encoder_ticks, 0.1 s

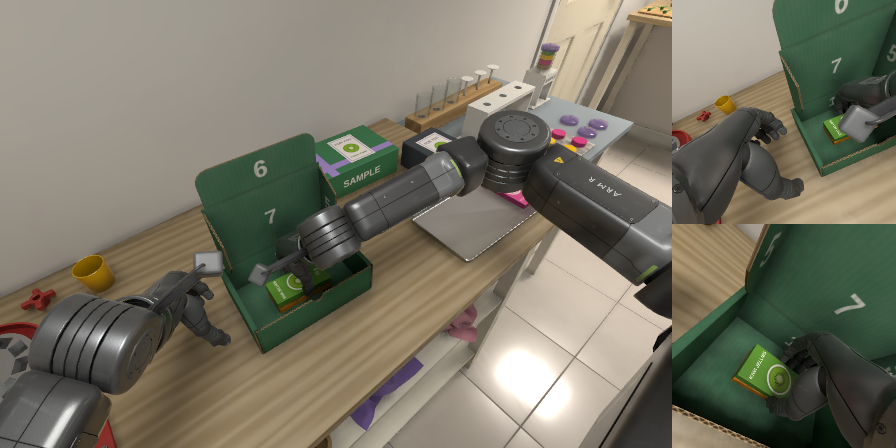R joints 103 11 -100 91 59 -80 91, 545 33 40, 0 0 -100, 100 -8 0, 50, tips 15 13 125, 21 78 125, 4 78 126, -13 77 122, -28 90 109. L joints 108 64 -91 114 83 -58 56, 503 200 138, -4 -34 -94, -100 9 1, 69, tips 15 -5 124, 21 -89 125, 4 -89 125, -12 -89 121, -27 -87 110. Torso joints 228. Base. Camera 167 219 585, 57 -43 -70, -63 -77 -4
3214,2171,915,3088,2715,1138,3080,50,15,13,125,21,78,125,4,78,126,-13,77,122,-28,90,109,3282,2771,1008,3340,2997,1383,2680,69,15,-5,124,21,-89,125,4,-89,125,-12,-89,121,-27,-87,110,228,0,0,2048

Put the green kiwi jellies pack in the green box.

3207,2170,911,3087,2707,1142,3084,36,15,26,123,21,71,124,4,75,125,-13,76,122,-28,90,109,3282,2771,1008,3340,2997,1383,2679,69,15,-5,124,21,-89,125,4,-89,125,-12,-90,121,-28,-90,109,228,0,0,2048
